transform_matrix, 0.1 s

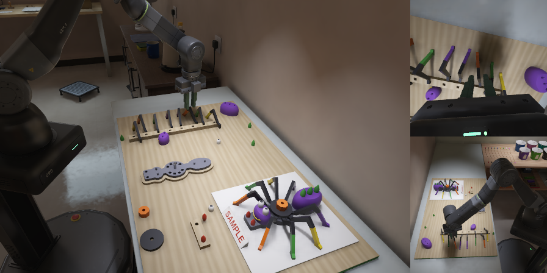R 483 376 886, -4 3 -100, 67 74 -1, 21. Base. Camera 708 -548 1399, -14 81 -57, 98 19 2
matrix: -0.739 0.672 -0.041 0.483 0.672 0.740 0.027 0.376 0.048 -0.007 -0.999 0.886; gripper: 0.021
base: 0.000 0.000 0.000

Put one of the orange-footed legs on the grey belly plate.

matrix: -0.739 0.672 -0.040 0.483 0.672 0.740 0.028 0.375 0.048 -0.006 -0.999 0.864; gripper: 0.020
